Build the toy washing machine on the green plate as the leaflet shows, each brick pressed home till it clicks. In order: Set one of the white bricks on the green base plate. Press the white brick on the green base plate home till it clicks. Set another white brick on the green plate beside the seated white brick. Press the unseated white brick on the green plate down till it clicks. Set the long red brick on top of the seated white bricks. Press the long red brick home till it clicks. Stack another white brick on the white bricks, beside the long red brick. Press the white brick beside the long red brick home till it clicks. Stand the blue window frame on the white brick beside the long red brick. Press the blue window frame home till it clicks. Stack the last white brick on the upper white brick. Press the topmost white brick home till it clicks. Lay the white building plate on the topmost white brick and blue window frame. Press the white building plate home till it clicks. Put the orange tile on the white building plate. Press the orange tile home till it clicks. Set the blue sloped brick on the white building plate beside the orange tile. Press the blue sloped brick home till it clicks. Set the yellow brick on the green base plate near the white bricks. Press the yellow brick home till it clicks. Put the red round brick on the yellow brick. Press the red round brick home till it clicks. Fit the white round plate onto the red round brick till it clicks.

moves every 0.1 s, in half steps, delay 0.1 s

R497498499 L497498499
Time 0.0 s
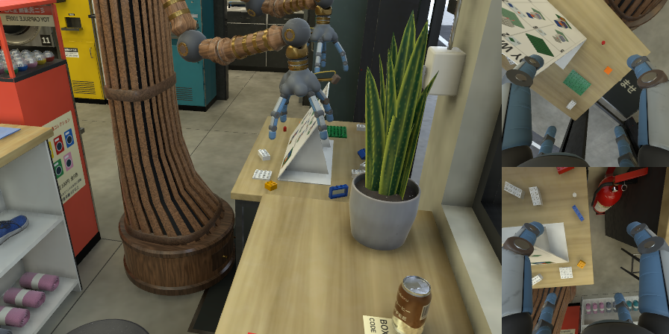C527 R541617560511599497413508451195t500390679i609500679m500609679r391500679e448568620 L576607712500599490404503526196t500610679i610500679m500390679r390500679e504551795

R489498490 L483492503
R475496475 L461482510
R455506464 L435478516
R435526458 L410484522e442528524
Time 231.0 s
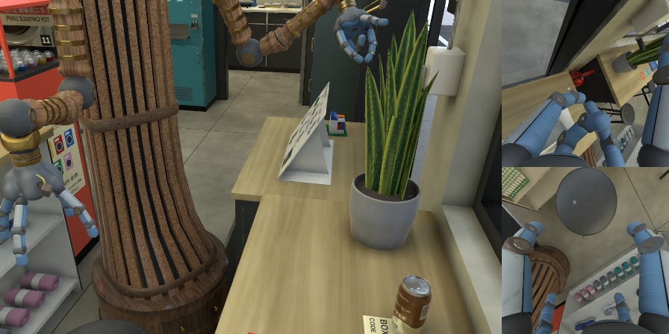C527 R381646454508599491400508505195t500390679i609500679m500609679r391500679e366593562 L591572594520571432521429432105t500651653i513499679m500526614r488500679e498583670

hold
hold
hold
L494514480504506501500t500454526i558501510m500474534r442500511
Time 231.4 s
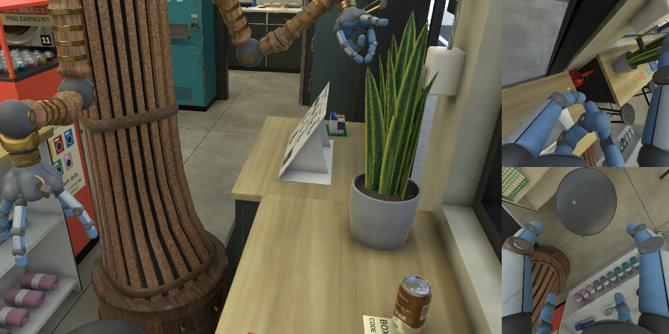C527 R380646453508599491400508505195t500390679i609500679m500609679r391500679e366593562 L591571593520571432520429432105t500651653i513499679m500526614r488500679e498583670

L491532459508514502500t500449526i621501488m500450549r378500488
L491546449512522503500t500456518i624501474r376500475
L491556447514528501500t500477503i583500467
L491560447516532502500t500484500e547478502
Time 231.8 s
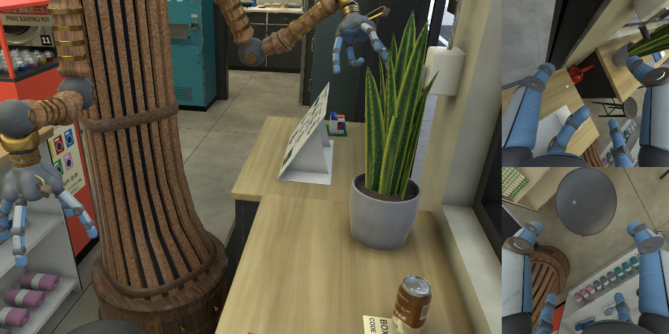C527 R380647453508599491400508505195t500390679i609500679m500609679r391500679e366593562 L590578586513575435514433427095t500603678i612500680m500489656r387500680e501582669

L490558444518532502500t500484500e553474500
L489556446516530500500t500483500e553474491
L490558444517532498500t500484500
L492558445517532496500t500486500
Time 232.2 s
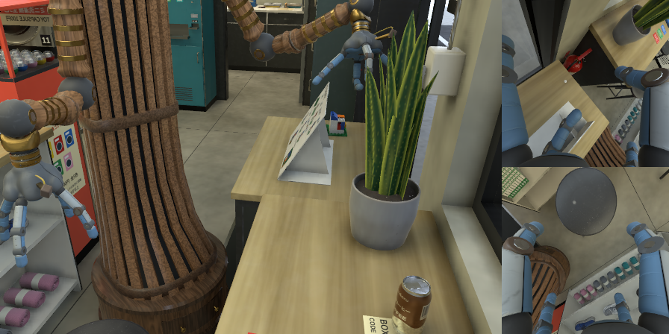C527 R381646453508599491400508505195t500390679i609500679m500609679r391500679e366593562 L588592574496583444495444417086t500582679i645500658m500476662r355500658e512577668

L492558445515530495500t500488500
L491560447515530495500t500488500e550472470
L491564449516530493500t500488500e549470466
L496566454516530491500t500488500e544472461
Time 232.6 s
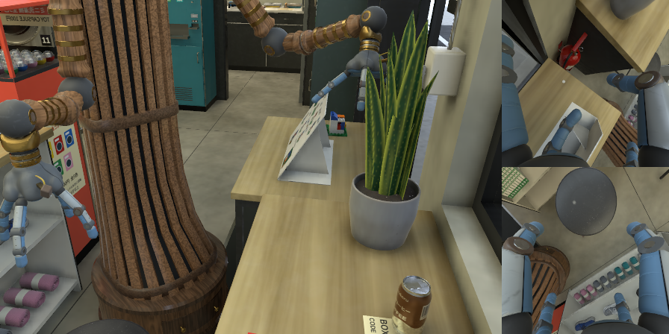C527 R381647453508599491400508505195t500390679i609500679m500609679r391500679e366593562 L586607562486590458473455415069t500565679i645500657m500476662r355500658e524570662

L497568458514532491500t500488500e540474458
L498570465514532491500t500488500e534476456
L500572473513530489500t500488495e528480455
L503576484513530489500t500488490e521484460
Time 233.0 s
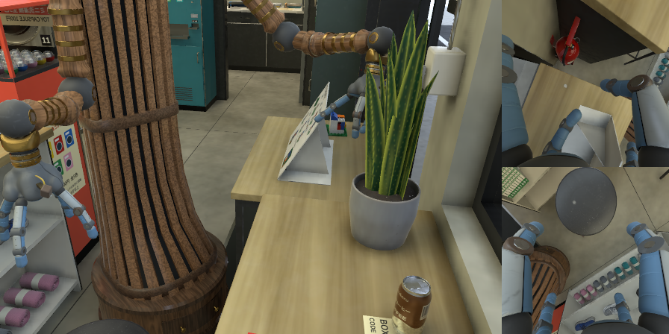C527 R381646453508599491400508505195t500390679i609500679m500609679r391500679e366593562 L586625552482595475447470421052t500548679i645500657m500476662r355500658e534563651

L507578495513530489500t500489487e517486463
L511578507511530486500t500489489e511488468
L513576515509532486500t500488493e508492473
L515574518510532484500t500491497e506496475
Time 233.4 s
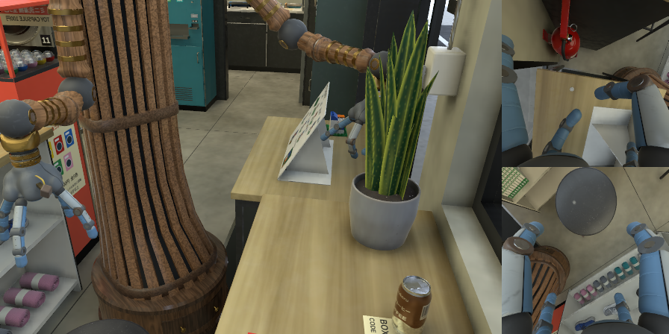C527 R381646453508599491400508505195t500390679i609500679m500609679r391500679e366593562 L588641551485598487429480432039t500534666i646500657m500476662r355500658e537561645

L514574520510530484500t500493499e501498476
L514574520510530484500t500504500i499500502m500506497r501500501e499498475
L514570520507528485500t500498500i501500500m500500501r499500499e497500475
L511558515505520489500t500497498i498500502m500504498r501500501e497504479
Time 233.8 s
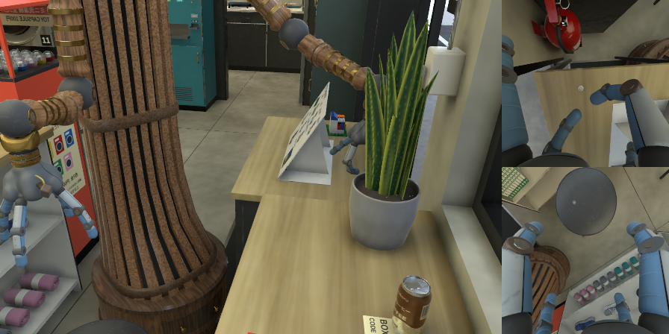C527 R380646453508599491400508505195t500390679i609500679m500609679r391500679e366593562 L592659556494600497413494451029t500526663i646500657m500477662r355500658e538560640

L508544510502512492500t500491496i494500505m500506496r507500506e496504483
L501522504t500499501i500500499m500498501r499500500
L498504502t500501502
Li509500492
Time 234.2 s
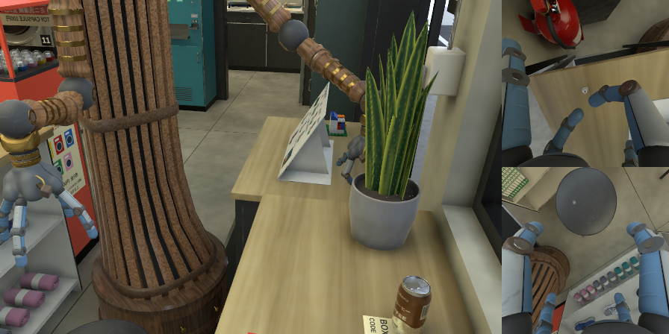C527 R381647453508599491400508505195t500390679i609500679m500609679r391500679e366593562 L595669558500600500408500461020t500521660i639500664m500482660r358500661e537561637

hold
L498502500i505500496
L495522495500500498500i503500497
L494542490i501500499
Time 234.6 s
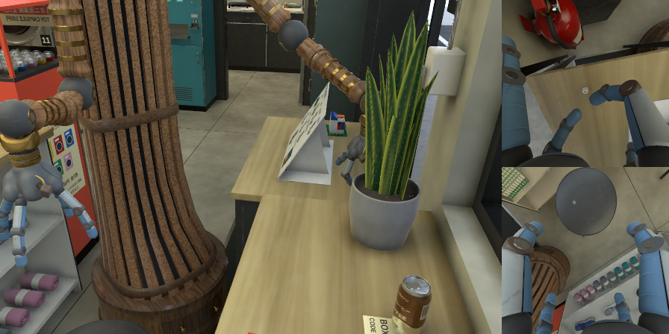C527 R380646453508599491400508505195t500390679i609500679m500609679r391500679e366593562 L595670558500600500408500460027t500523663i645500659m500477663r354500658e537561637

L494544490
L497534495
L498524500
L498514502
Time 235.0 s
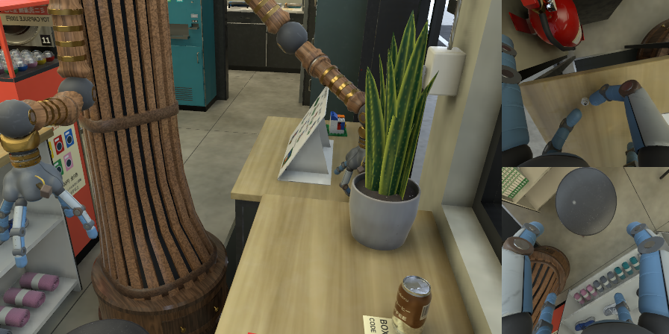C527 R381647453508599491400508505195t500390679i609500679m500609679r391500679e366593562 L594679556500600500408500460027t500524663i646500657m500477663r354500657e535562629

L498506502
hold
hold
Lm500499500
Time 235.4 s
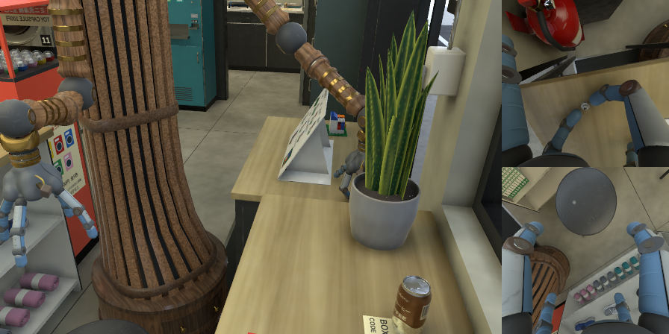C527 R380647453508599491400508505195t500390679i609500679m500609679r391500679e366593562 L594681556501600500408500460027t500523662i646500658m500477663r354500657e534562627

Lt500498500m500502500
Lt500496500m500505500
hold
Lt500496501m500504501
Lt500496501m500504501
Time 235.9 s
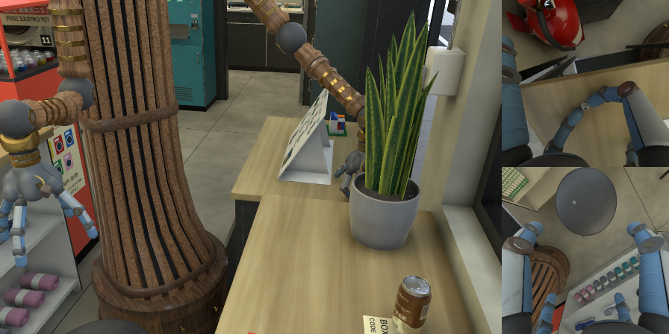C527 R380647453508599491400508505195t500390679i609500679m500609679r391500679e366593562 L594681556501600500408501460019t500519662i646500658m500481662r354500657e534562627

Lt500496501m500504501
Lt500495500m500505500
Lt500500499m500501500
Lt500499498i498500502m500503497r502500502
Lt500498498i493500506m500504496r507500506
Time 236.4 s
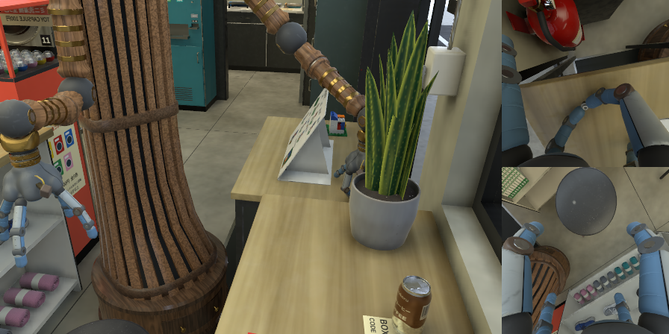C527 R380647453508599491400508505195t500390679i609500679m500609679r391500679e366593562 L594681556501600500408501460011t500515663i646500658m500485663r354500657e534562628

Lm500504497r508500506
L498498502i492500506r508500506
Li492500506r508500506
Li492500506r508500506
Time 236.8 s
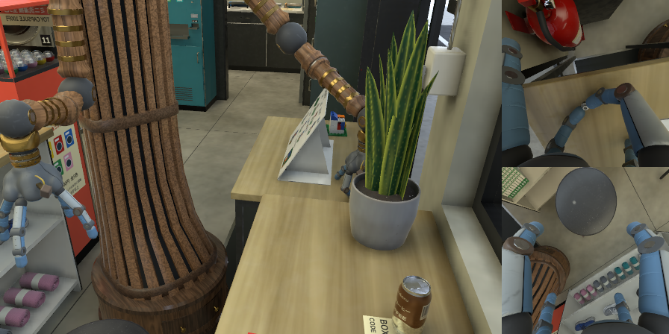C527 R380647453508599491400508505195t500390679i609500679m500609679r391500679e366593562 L594681556501600500408501460010t500515662i639500663m500485662r361500663e534562627

Li492500505r508500506
L500498502i493500505r508500505
L501492504i494500503r508500505
L502486511i495500503m500503499r508500505
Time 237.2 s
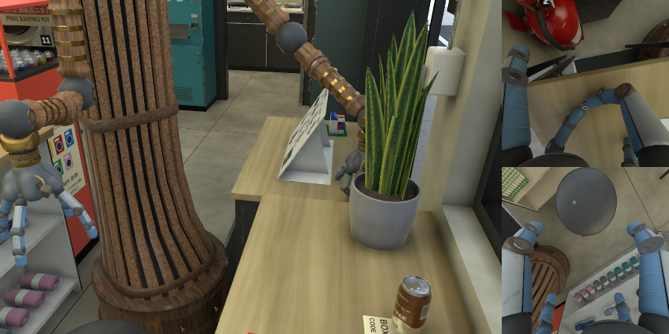C527 R380647453508599491400508505195t500390679i609500679m500609679r391500679e366593562 L594681556500600501408501460010t500515662i629500670m500486661r364500666e534562627

L503480523r508500505
L506472538498502500500i496500502r507500504e506500546
L511464560t500497498r507500504e506500567
L515456579500504500500m500503498r505500503e501504580
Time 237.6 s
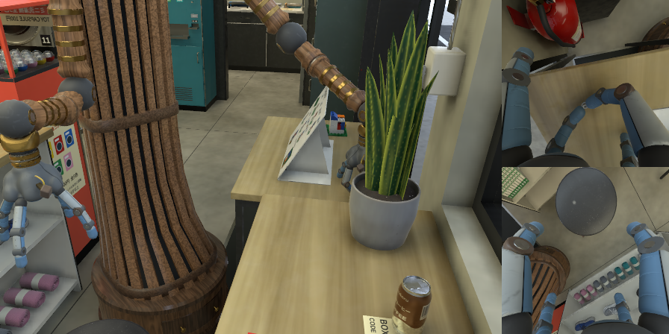C527 R381647453508599491400508505195t500390679i609500679m500609679r391500679e366593562 L595677561501600500408501461009t500515662i624500673m500486662r374500671e535563635

L516454592i498500501e495504585
L517456596500504502500e494500583
L517458600502506502500e491498578
L515456600e489496575
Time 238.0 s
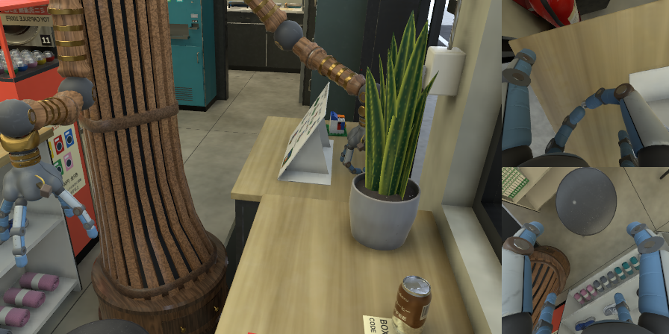C527 R380646453508599491400508505195t500390679i609500679m500609679r391500679e366593562 L599667580501600499407501464009t500514662i621500674m500486662r379500674e533564656

L515458600502504500500e488492573
L514460602502504500500e487490569
L512462603502504502500e485488566
L512464603500504502500e484486564
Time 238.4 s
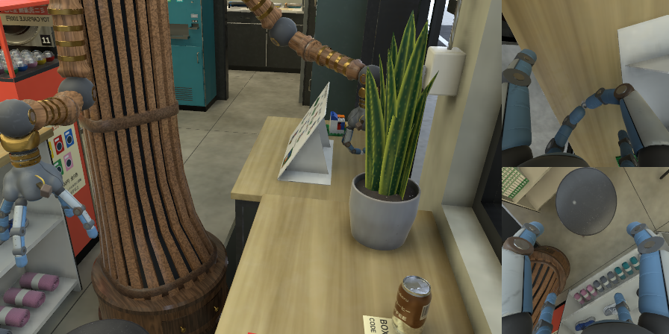C527 R381646453508599491400508505195t500390679i609500679m500609679r391500679e366593562 L603658602501600500406501467009t500514662i621500675m500486662r379500674e529563674

L512468603500504500500e482486562
L510472603502504500500e483486558
L507476604502504500500e484486554
L509478605502504502500e482482553
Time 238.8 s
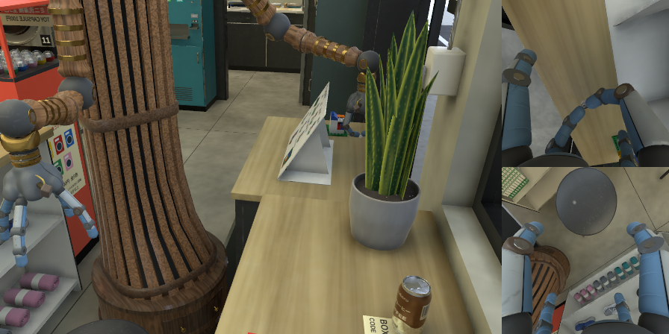C527 R381646454508599491400508505195t500390679i609500679m500609679r391500679e366593562 L606652626501600500405501470009t500514662i621500675m500486662r379500674e524561689

L507482606500504502500e483482549
L507486606500504500500e481482547
L507488606502504500500
L505492608502504500500
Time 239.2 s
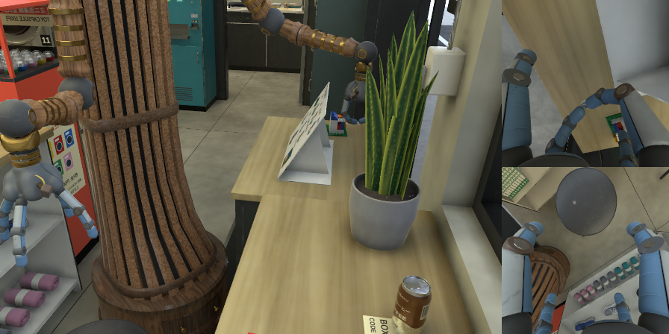C527 R381646453508599491400508505195t500390679i609500679m500609679r391500679e366593562 L608648649501600499404500473009t500514662i621500675m500486662r379500674e519557701

L505496608500504500500
L504500603500504500500e486482536
L502500582502504500500e492482527
L499500561e494488517
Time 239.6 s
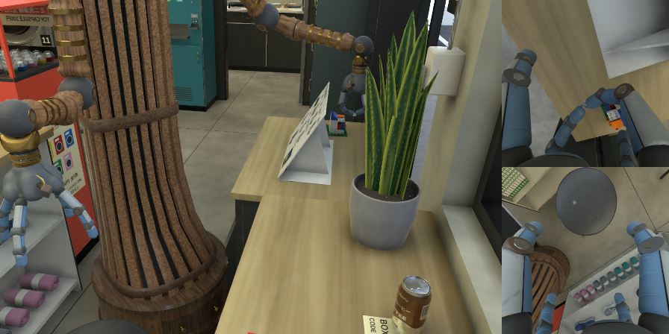C527 R381646453508599491400508505195t500390679i609500679m500609679r391500679e366593562 L609648673500600500403500477009t500514662i621500675m500486662r379500674e514553710

L499502551500502498500e500480520
L500502553500504498500e518444539
L500506574e531414552
L499512598500502500500e529418545
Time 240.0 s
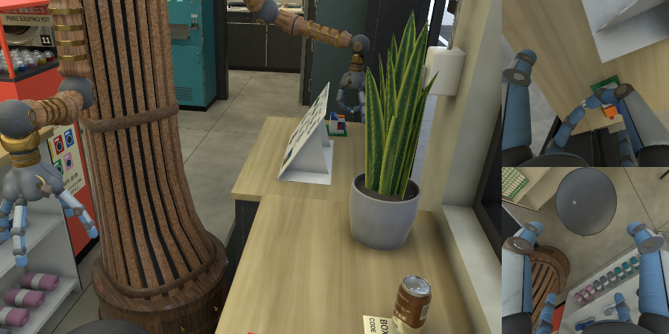C527 R381646453508599491400508505195t500390679i609500679m500609679r391500679e366593562 L610649686501600500402501479009t500514662i621500675m500486662r379500674e514546716

L499514606500504500500e518442529
L497518606500504500500e511466515
L492528599500504500500e506492501
L491538588500504500500e503516488
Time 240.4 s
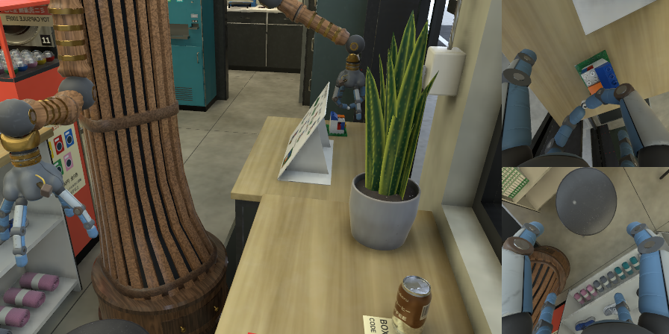C527 R381646454508599491400508505195t500390679i609500679m500609679r391500679e366593562 L610653709501600501402501482009t500514662i621500675m500486662r379500674e519533724

L487544557500504500500e502524482
L485546523e502526480
L487540505e502522480
L492528500
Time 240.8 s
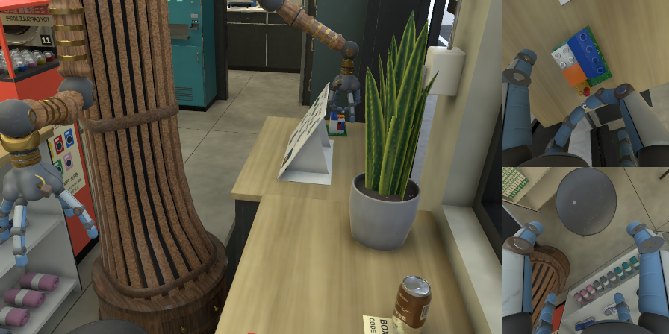C527 R381646453508599491400508505195t500390679i609500679m500609679r391500679e366593562 L608663722500600500401500485009t500514662i621500675m500486662r379500674e519537721

L494514499
hold
hold
hold
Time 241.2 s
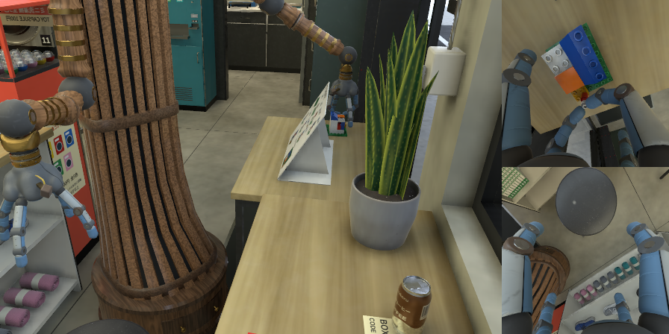C527 R381646453508599491400508505195t500390679i609500679m500609679r391500679e366593562 L607667722500600500401500485009t500514662i621500675m500486662r379500674e519540718

hold
L498498500500502500500
L498496500
hold
hold
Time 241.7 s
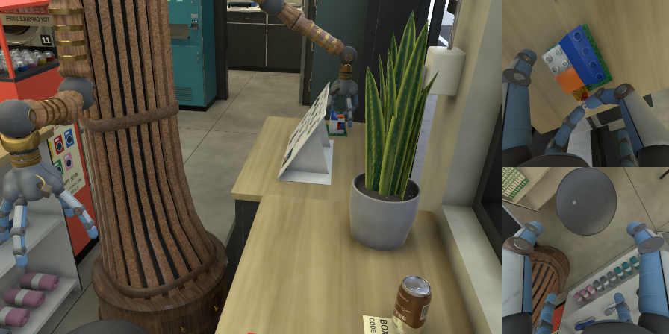C527 R381646453508599491400508505195t500390679i609500679m500609679r391500679e366593562 L607667722500600500401500485009t500514662i621500675m500486662r379500674e519540718

hold
L497500497
L497502495500500498500t500498499m499504497
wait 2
L498498500
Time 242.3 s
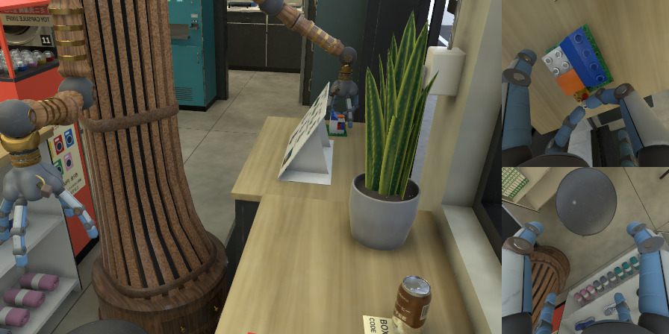C527 R381646453508599491400508505195t500390679i609500679m500609679r391500679e366593562 L607667722501600500401501485009t500515662i621500675m500486662r379500674e519540718

hold
hold
L498498500502500500500
L498500500
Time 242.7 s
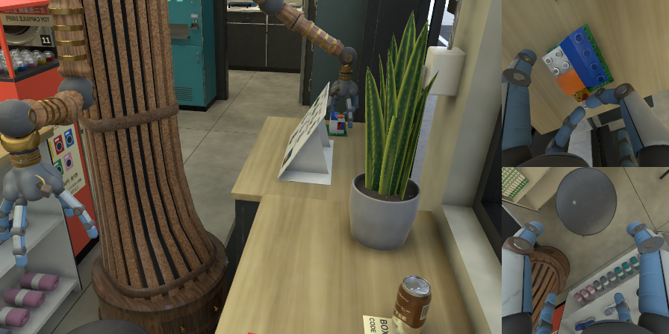C527 R381646453508599491400508505195t500390679i609500679m500609679r391500679e366593562 L607668722501600501401501485009t500515662i621500675m499486662r379500674e519540718

L498500500
L498500500
L498500500
L496502499
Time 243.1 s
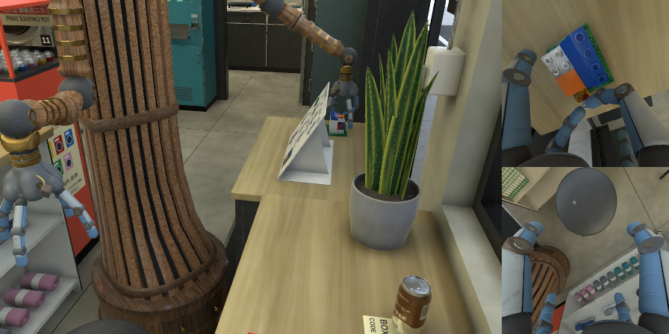C527 R381646453508599491400508505195t500390679i609500679m500609679r391500679e366593562 L607668721500600501401501485009t500515662i621500675m499486662r379500674e520540718

hold
hold
L498498500500500502500t500497498m501503499
hold
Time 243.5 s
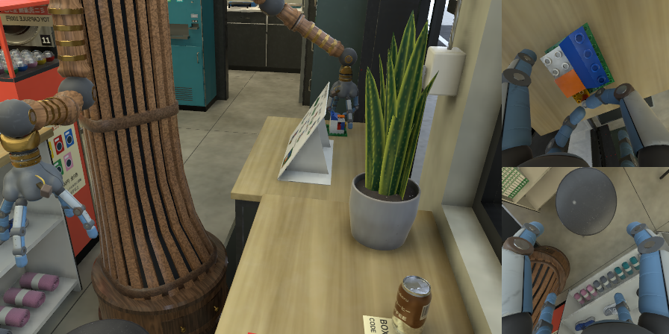C527 R381646453508599491400508505195t500390679i609500679m500609679r391500679e366593562 L607668721500600501401500485009t500515662i621500675m499486662r379500674e520540717

hold
hold
L496496501
L496492501
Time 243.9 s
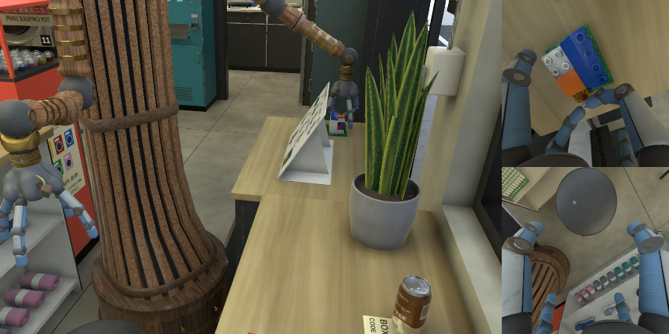C527 R381646453508599491400508505195t500390679i609500679m500609679r391500679e366593562 L607668721500600501401500485009t500514662i621500675m500486662r379500674e520540717

hold
L498494500t500497498m500505497
hold
hold
hold
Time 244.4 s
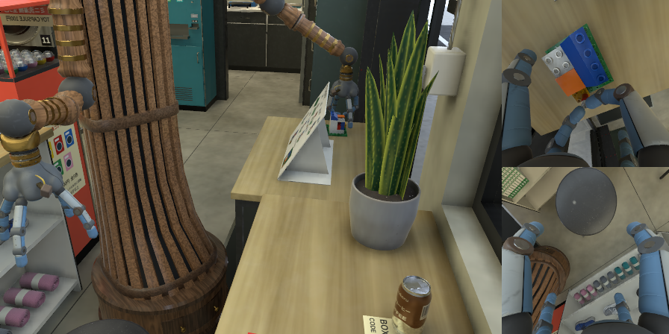C527 R381646453508599491400508505195t500390679i609500679m500609679r391500679e366593562 L607668721500600501401500485009t500514662i621500675m500486663r379500674e520540718

L498498502498500498500
hold
L498500502
hold
L498500500
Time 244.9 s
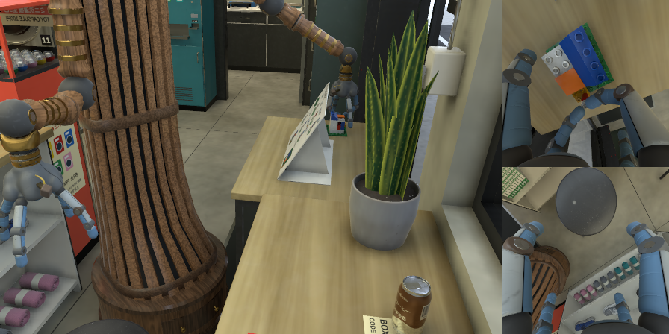C527 R381646453508599491400508505195t500390679i609500679m500609679r391500679e366593562 L607668722500600500401500485009t500514662i621500675m500486663r379500674e519540718

L498502500
hold
hold
L498498500
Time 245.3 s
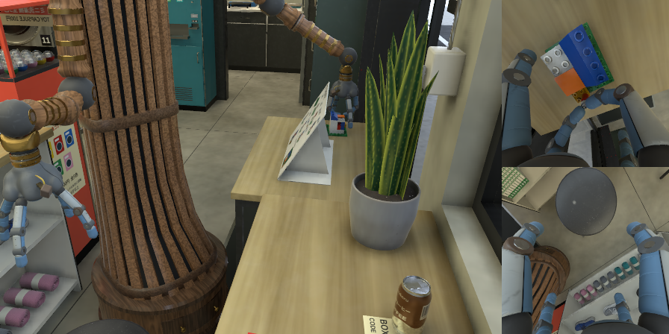C527 R381646453508599491400508505195t500390679i609500679m500609679r391500679e366593562 L607668722500600500401500485009t500514662i621500675m500485663r379500674e520540717

L498496500
L496494499
L496492499
hold
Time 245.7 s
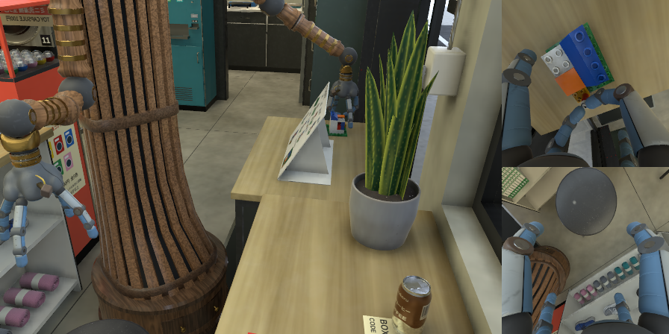C527 R381646453508599491400508505195t500390679i609500679m500609679r391500679e366593562 L607668722500600500401500485009t500514662i621500675m500486663r379500674e519540718

L498494502
L498496502
hold
hold
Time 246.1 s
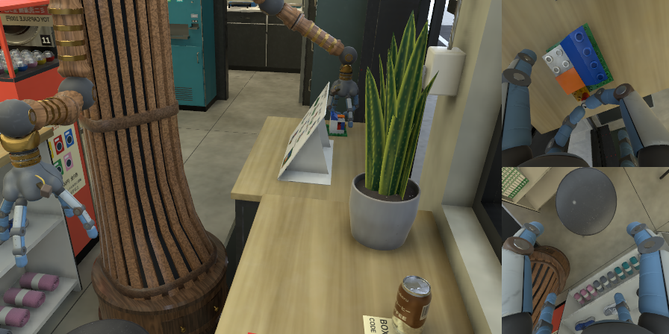C527 R381646453508599491400508505195t500390679i609500679m500609679r391500679e366593562 L607667722500600500401501485009t500514662i621500675m500486663r379500674e519540718

hold
L497498497503500497500
L495500497505500495500
hold
Lt500498499m500506496
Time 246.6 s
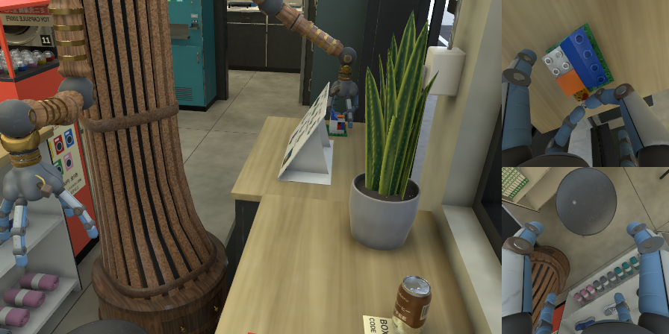C527 R381646453508599491400508505195t500390679i609500679m500609679r391500679e366593562 L607668721502600502401503486009t500514662i621500675m500486663r379500674e518540719

hold
L498498500
hold
L498498500502500498500
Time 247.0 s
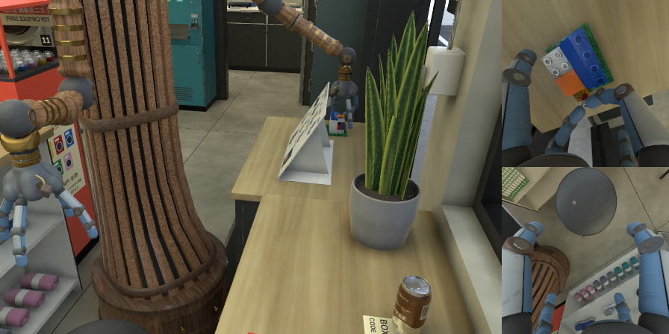C527 R381646453508599491400508505195t500390679i609500679m500609679r391500679e366593562 L607668721502600503401503485009t500515663i621500675m500486663r379500674e518540719

hold
L496498501
L496500501
L498502500
